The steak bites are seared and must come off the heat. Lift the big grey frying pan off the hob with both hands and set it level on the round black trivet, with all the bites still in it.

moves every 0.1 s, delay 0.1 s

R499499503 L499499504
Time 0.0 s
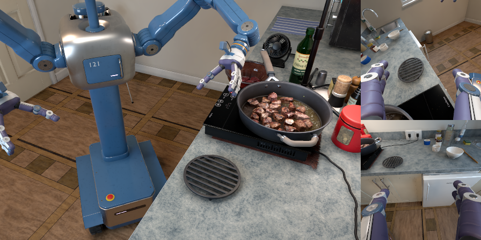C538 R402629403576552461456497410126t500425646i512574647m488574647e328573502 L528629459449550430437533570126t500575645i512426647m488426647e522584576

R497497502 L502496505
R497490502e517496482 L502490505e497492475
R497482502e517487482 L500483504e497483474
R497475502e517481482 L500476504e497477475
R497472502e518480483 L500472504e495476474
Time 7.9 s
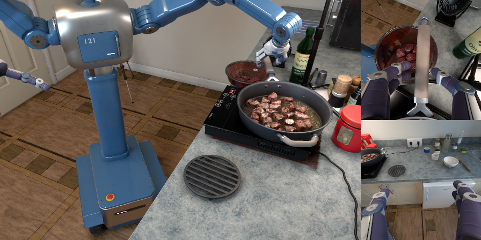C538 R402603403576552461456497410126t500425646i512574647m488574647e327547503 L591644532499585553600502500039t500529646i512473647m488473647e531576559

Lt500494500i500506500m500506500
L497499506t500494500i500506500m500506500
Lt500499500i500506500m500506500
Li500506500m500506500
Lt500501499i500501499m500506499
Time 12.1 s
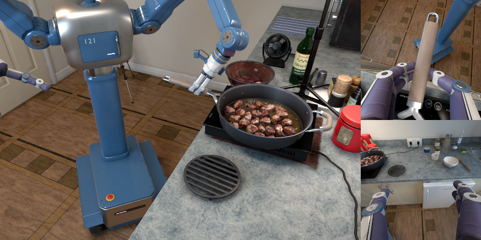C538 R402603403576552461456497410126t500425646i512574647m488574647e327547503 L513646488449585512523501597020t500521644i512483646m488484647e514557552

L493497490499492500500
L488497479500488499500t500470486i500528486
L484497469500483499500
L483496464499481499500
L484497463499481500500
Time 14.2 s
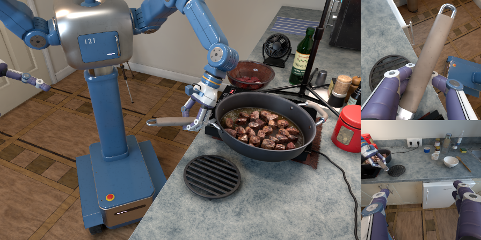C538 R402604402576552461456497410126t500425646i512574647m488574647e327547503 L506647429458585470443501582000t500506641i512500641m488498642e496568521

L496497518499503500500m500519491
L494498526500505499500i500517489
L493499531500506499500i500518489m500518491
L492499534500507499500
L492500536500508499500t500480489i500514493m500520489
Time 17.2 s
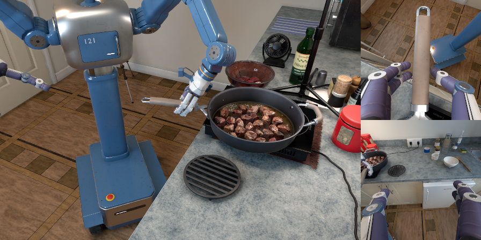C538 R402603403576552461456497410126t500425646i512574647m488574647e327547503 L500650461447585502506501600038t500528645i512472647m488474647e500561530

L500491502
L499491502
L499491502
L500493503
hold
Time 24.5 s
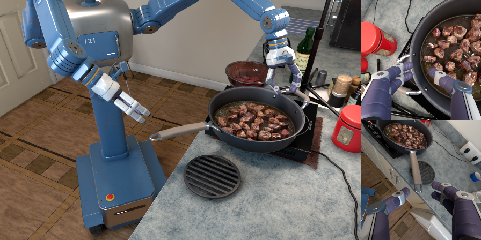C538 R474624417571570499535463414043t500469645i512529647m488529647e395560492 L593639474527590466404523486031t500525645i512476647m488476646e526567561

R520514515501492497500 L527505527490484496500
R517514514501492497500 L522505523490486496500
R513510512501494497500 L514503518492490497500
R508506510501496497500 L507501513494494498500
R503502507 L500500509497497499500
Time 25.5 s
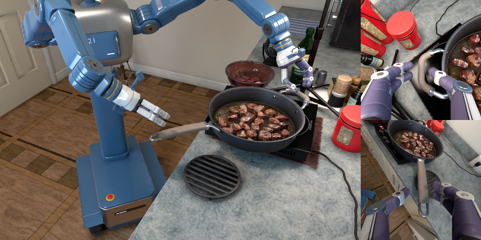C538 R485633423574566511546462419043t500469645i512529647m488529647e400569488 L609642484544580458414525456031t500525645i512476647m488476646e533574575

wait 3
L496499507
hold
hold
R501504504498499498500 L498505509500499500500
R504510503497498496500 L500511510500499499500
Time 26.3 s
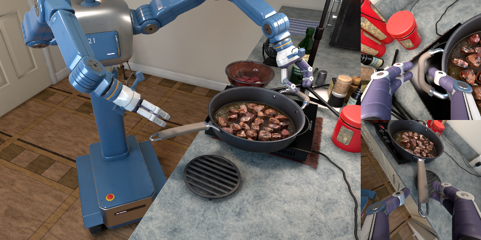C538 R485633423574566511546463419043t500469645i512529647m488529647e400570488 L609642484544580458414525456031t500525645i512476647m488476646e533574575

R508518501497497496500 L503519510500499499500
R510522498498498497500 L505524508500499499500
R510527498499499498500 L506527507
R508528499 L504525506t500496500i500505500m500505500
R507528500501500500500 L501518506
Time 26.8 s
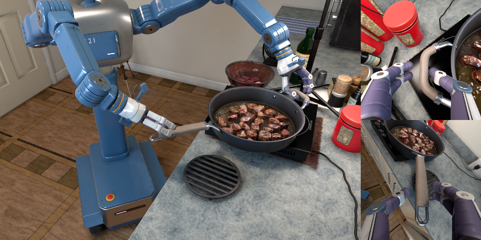C538 R489642420577563511546457422043t500469645i512529647m488529647e402578484 L612652485545579459414525455031t500525645i512476647m488476646e535578573

R505525502t500505500i500495500m500495500 L499511506t500496500i500505500
R503520503501499500500 L497505505t500496500i500505500m500505500
R500514505t500505500i500495500m500495500 Lt500501500i500505500m500505500
R497508508t500505500i500495500m500495500 Li500505500
Rt500505500i500495500m500495500 Li500505500m500505500
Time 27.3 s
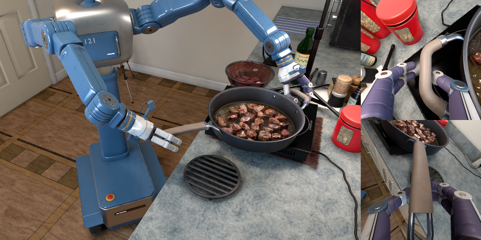C538 R494653417577563512547458423034t500474645i512525647m488525647e404591479 L614658485545579459414526455019t500519645i512483647m488483646e535581569

Rt500505500i500495500m500495500 Li500505500m500505500
Rt500505500i500495500m500495500 Li500505500m500505500
R493505512502500501500t500505500i500495500m500495500 Lt500501500i500505500m500505500
Rt500505500i500495500m500495500 Li500505500m500505500
Rt500505500i500495500m500495500 Li500505500m500505500
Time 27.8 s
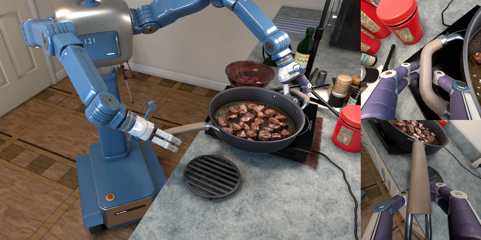C538 R494653417577563511547457423022t500480645i512519647m488519647e404591479 L614658485545579459414526455015t500522645i512490647m488489647e535581569

Rt500505500i500495500m500495500 Li500504500m500505500
Rt500505500i500495500m500495500 Lt500492498i500506498m500505498
Rt500505500i500495500m500495500 Lt500479493i500514493m500513493
Rt500505500i500495500m500495500 Lt500469485i500521487m500521487
Rt500505500i500495500m500495500 Lt500472484i500521487m500521487
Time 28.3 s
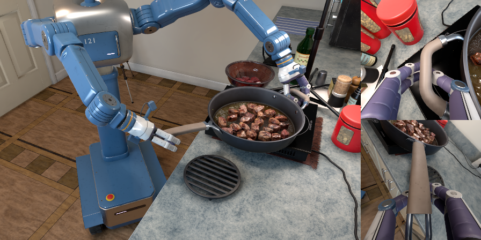C538 R494653417577563511547457423006t500488645i512511647m488511647e404591479 L614658485545579459414526455000t500515643i512499645m488498644e535581569

Rt500505500i500495500m500495500 Lt500481489i500516491m500516492
Rt500504499i500496499m500496499 Lt500488494i500510495m500510496
Rt500514493i500489495m500489495 Lt500494497i500505498m500505498
R494505514t500524485i500480489m500480489 Lt500499500i500501500m500501500
Rt500528480i500477486m500477486 Lt500505502i500496502m500496502
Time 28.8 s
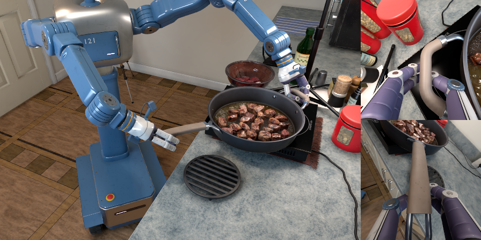C538 R494653417577563512547457423000t500496644i512504646m488504646e404591479 L614658485546579459415526455000t500508641i512504643m488503643e535581569

Rt500521487i500483491m500483491 Lt500508503i500494503m500494503
Rt500513492i500489494m500489494 Li500494502
Rt500505497i500495498m500495498 Lt500501501i500498501m500498501
R493504511t500500499i500499500m500499500 Lt500486494i500510495m500510495
R493502512t500495501i500503501m500503501 L495496507t500474485i500520488m500520488
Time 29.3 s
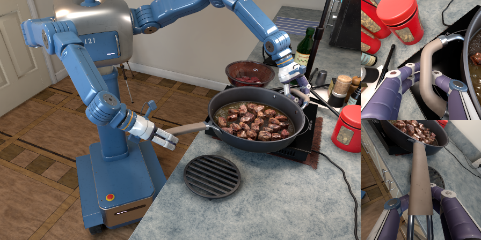C538 R494652417577563512547457423000t500500642i512501645m488501645e404590479 L614658485545579459414526455000t500515644i512498646m488498646e535581569

R493500511t500496501i500503501m500503501 L495493507t500474484i500521487m500520487
R493496511 L495489506t500482489i500514491m500514491
R492493510 L494486505t500490495i500510495m500509495
R490492509i500502501m500502501 L493482504t500496498i500505498m500504498
R489491508t500507497i500495498m500496498 L491480504t500501500i500501500m500500501
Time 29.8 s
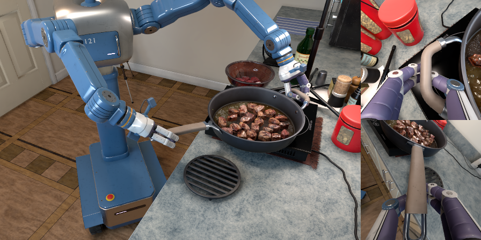C538 R494650417577563512547457423000t500497643i512504646m488503645e404589479 L614657485545579459414526455000t500507640i512504643m488504643e535580570

R487492509t500520488i500485492m500486492 L490481504t500493496i500507496m500505497
R486495512t500530479i500477486m500478486 L489481507t500481488i500517489m500514491
R487498514i500477486 Lt500477486i500520487m500517489
Rt500525482 L493491509
R490506515503500502500t500523484m500482489
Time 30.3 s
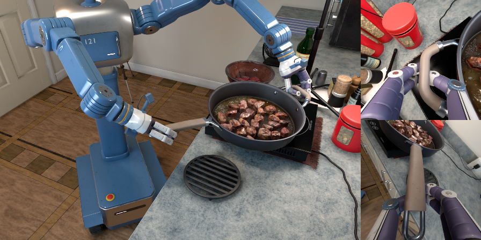C538 R493644414577562511546456423000t500500641i512501644m488500643e402587479 L613651483546579459415526455000t500508641i512503644m488505642e534577570

hold
R488507514t500524484i500480488m500481489 L492493507t500478487i500520487m500515490
R484505513503500501500 L490492504500501500500
R479503510503501501500 L486491498
R473502505503503501500m500481489 L482490489500503500500m500516490
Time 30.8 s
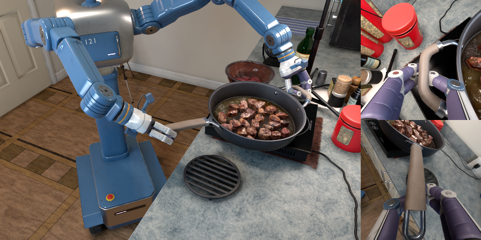C538 R493644414577563511546457423000t500500641i512501644m488500643e402587479 L613651482546579459415526455000t500507640i512503644m488506642e534577569

R467501500503504501500 L478490480500504500500
R462501496503504502500 L474489473500505500500
R460501494503504502500 L472489470499505500500
R460500494502504501500 L472489469499505500500
R460500494502504501500 L473490469499505500500
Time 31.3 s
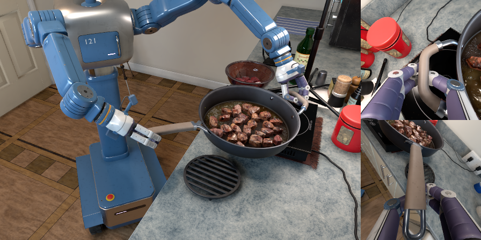C538 R481642407578563505541456420000t500501641i512501644m488499643e396580477 L605649467543579456412526461000t500507641i512503644m488506642e529573556

R461500494502505501500 L473490468499505500500
R462502493503505501500 L472491468499505500500
R463502493503504501500 L472492468499505500500
R464502493502504502500 L473493469499505500500
R464504494502504502500 L473494469499505500500
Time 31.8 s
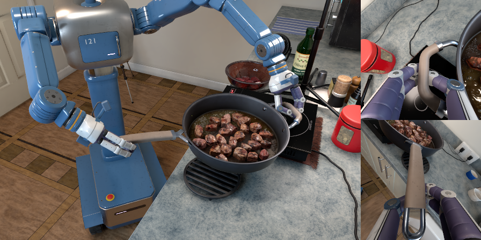C538 R466641398578562499534456417000t500501641i512500644m488499643e386577474 L594648448539579453409526467000t500507641i512503644m488506642e520574539

R464507494502505501500 L473496470499505500500
R465510494502504501500 L471503472500504500500
R469518496502504501500 L472513477500504501500
R477528500 L478525486500503501500
R486537506 L486530497500502501500
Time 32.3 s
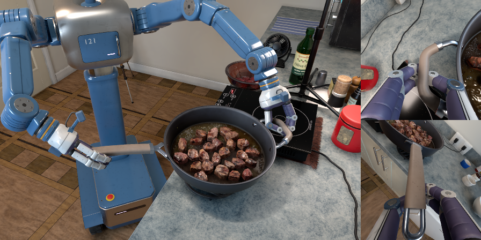C538 R449644388577563493527457414000t500501641i512500644m488499643e377578470 L581652427535580451406526476000t500507640i512503644m488506642e513582524

R494535510502501501500 L492531507
R496528512 L494525512
R496517513 L493516514
R495511513 L492509514
R495508513 L491508515
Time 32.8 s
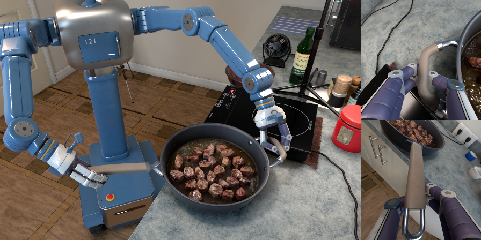C538 R446659386577563492526457413000t500501641i512500644m488499643e377586467 L579665422534579449406526477000t500507641i512503644m488506642e512591520

R496512514502500500500t500521486i500482490m500484491 L490515516502500501500t500480489i500519489m500514491
R497509512t500505495i500497496m500499497 L491516516t500490496i500506495m500503497
R496508512t500481503i500518502m500520503 L491515515503500502500t500504502i500489501m500486502
R497507510t500472504i500527502m500527503 Lt500511505i500480503m500480504
Rt500472505i500525503m500526504 Lt500513505m500482503
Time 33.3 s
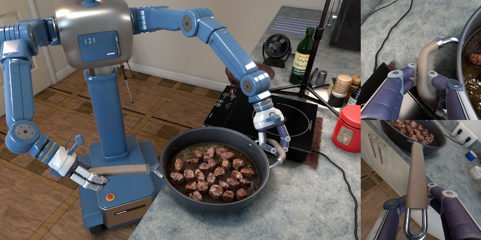C538 R446661387578563491525457414000t500499640i512504644m488503643e377588466 L579667423535578449406526477000t500506641i512501644m488501643e512593519

Rt500482502 Li500488502
Lt500508502
Rm500503500 Lt500506501
R496502510501500500500 L491508514t500512500i500493500m500493500
R497501512 L493507515t500512500m500494500
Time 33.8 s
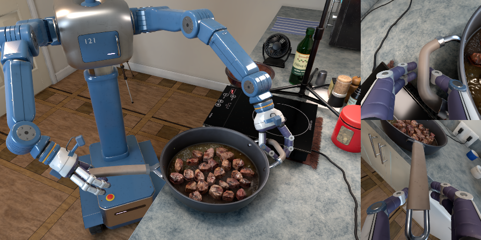C538 R446662387577563492526457413041t500471645i512528647m488528647e377589466 L579668423534579449406526477017t500518646i512484647m488484646e512594519

R498500512 L493504514502500501500t500511500
R498499511 L492502514m500496501
R497499509 L490501514
R497498508500500500500 L490498513t500499499m500499500
R497498508 L489489512502500501500t500507499i500487500m500488500
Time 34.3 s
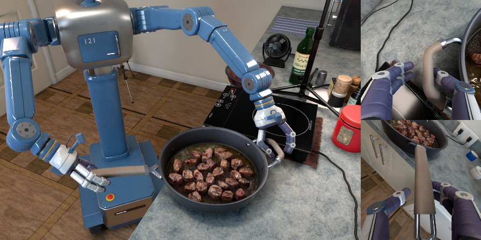C538 R446661388577563492526457413041t500470645i512528647m488529647e377586467 L579666424534579448406526478036t500530646i512478647m488477647e513591520

R497497508 L488477513501499500500t500506500m500488500
R496494508 L487466514i500490500
R495490509 L487462515
R493483511500500499500t500488501i500512500m500512500 L487462514501500500500
R489475513t500487501i500513500m500513500 L488465514
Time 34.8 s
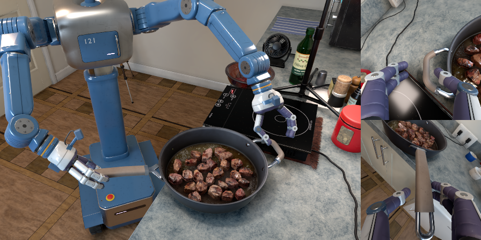C538 R445658389577563491526457414041t500470645i512528647m488529647e377583468 L576650426535578448406526477053t500536646i512466647m488466647e511578525

R486468514t500489500 L491470513
R485464513 L494476511
R485462512 L496485508
R485464510 L498494506
R487470508
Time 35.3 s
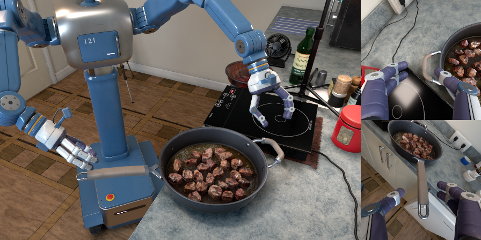C538 R439643395578562491525456414067t500457645i512541647m488541647e370569474 L572637430534579449406526478053t500536646i512466647m488466647e509568531

R491479506
R494487504
hold
R499498503 L500499504500499500500
hold
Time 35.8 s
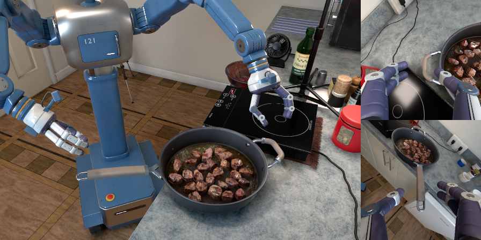C538 R435633396578562491525457414067t500457645i512541647m488541647e366563477 L572637430534579449406526478053t500536646i512466647m488466647e509568531

L499499505
hold
hold
R499499501
R499499501
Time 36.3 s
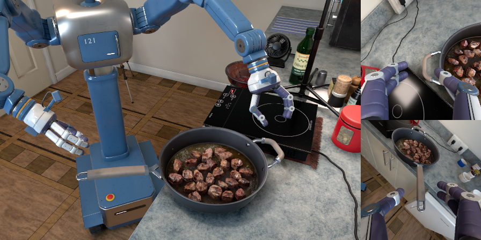C538 R435633397578562492525457414067t500457645i512541647m488541647e367563477 L572637430534579449406526477053t500536646i512466647m488466647e509568531

hold
hold
hold
hold
hold
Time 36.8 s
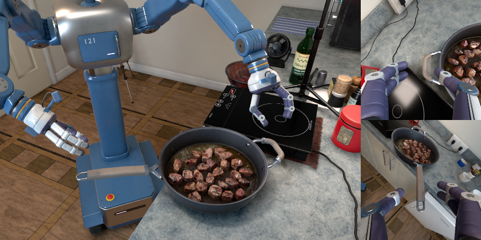C538 R435634396578562492525457414067t500457645i512541647m488541647e367563477 L572637430534579449406526477053t500536646i512466647m488466647e509568531

hold
hold
hold
hold
hold
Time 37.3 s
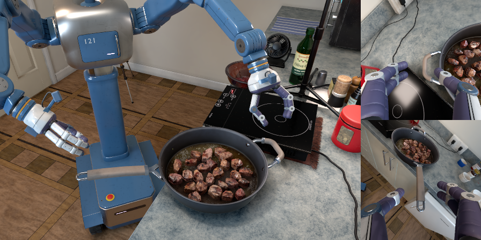C538 R435634396578562492525457414067t500457645i512541647m488541647e367563477 L572637430534579449406526477053t500536646i512466647m488466647e509568531

done
